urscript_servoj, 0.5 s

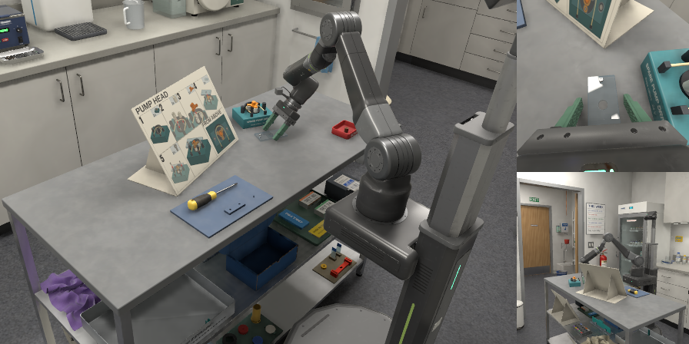R joints 19 60 66 44 64 64, 636 -106 16, 18 60 -78, 96 -28 0, 75. Torso joints 522. Base. Camera -496 1096 901, 59 -60 -54, -68 -73 6
servoj([0.3393, 1.0502, 1.1474, 0.7627, 1.1239, 1.1109])
rq_move(81)
set_torso([0.522])
set_base([0.000, 0.000, 0.0000])

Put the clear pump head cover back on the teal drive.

servoj([0.3415, 1.0488, 1.1505, 0.7684, 1.1217, 1.1024])
rq_move(218)
set_base([0.000, 0.000, 0.0001])
